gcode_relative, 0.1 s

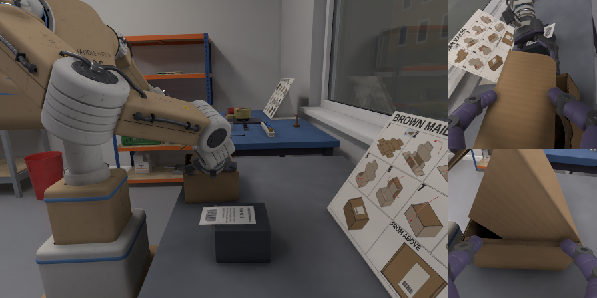R 378 -65 102, -5 85 -52, 100 7 1, 94, tips 0 -56 146, 0 54 147. L 310 42 195, 54 -74 -39, -78 -27 -57, 60, tips 0 39 146, 0 -38 146. Base. Camera 398 -804 364, 3 97 -26, 100 -3 -3

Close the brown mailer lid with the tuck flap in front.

T1 G91 G1 X-0.5 Y-0.1 Z0.2 A0.0 B0.0 C0.0 S95.7
T2 G91 G1 X2.9 Y0.1 Z-8.7 A1.2 B-0.6 C1.0 S60.2
